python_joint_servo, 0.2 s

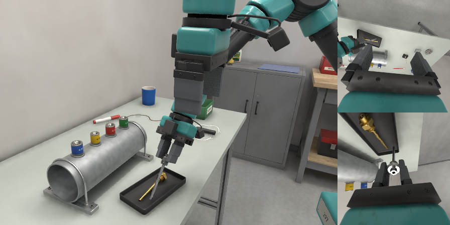R joints -12 35 107 15 24 -66, 612 -101 944, 23 47 -85, -90 44 0, 26. L joints -31 18 100 -18 73 24, 519 108 1188, 0 0 -100, 23 97 0, 94. Camera 488 500 1305, 19 -92 -35, -98 -22 4
right.servo_j([-0.217, 0.608, 1.871, 0.256, 0.412, -1.160])
right.gripper.move(0.026)
left.servo_j([-0.541, 0.320, 1.745, -0.311, 1.276, 0.426])
left.gripper.move(0.094)

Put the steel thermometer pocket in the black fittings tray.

right.servo_j([-0.205, 0.619, 1.899, 0.159, 0.405, -1.085])
right.gripper.move(0.021)
